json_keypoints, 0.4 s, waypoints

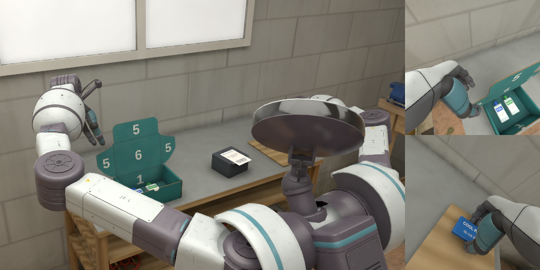R 923 -652 850, 1 -6 -100, 100 -5 2, 55, tips 21 16 153, 30 91 154, 6 91 154. L 925 214 1053, -37 -34 -87, -93 11 35, 55, tips 21 -21 153, 30 -95 155, 6 -96 155. Base. Camera -423 693 1784, 73 -51 -45, -55 -83 5
{"right": {"points": [921.0, -645.0, 969.5, 885.4, -650.5, 849.1, 959.8, -654.4, 850.3], "thumb": [20.9, 16.0, 153.0], "index": [29.7, 91.1, 154.4], "middle": [5.9, 90.7, 154.2]}, "left": {"points": [968.4, 254.3, 1157.4, 889.8, 218.1, 1066.3, 959.3, 210.1, 1040.1], "thumb": [21.2, -20.5, 153.3], "index": [30.0, -95.3, 155.0], "middle": [5.7, -96.0, 154.8]}, "base": [0.0, 0.0, 0.000]}

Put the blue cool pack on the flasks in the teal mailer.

{"right": {"points": [922.2, -646.0, 979.4, 895.3, -652.1, 859.1, 953.2, -655.0, 860.3], "thumb": [22.7, 32.8, 151.2], "index": [29.8, 81.6, 153.1], "middle": [6.0, 85.3, 153.1]}, "left": {"points": [969.1, 254.1, 1156.9, 890.7, 217.9, 1065.7, 959.8, 210.0, 1039.6], "thumb": [21.2, -21.5, 153.3], "index": [29.5, -95.9, 154.3], "middle": [5.9, -96.3, 155.1]}, "base": [-0.2, 0.0, 0.000]}
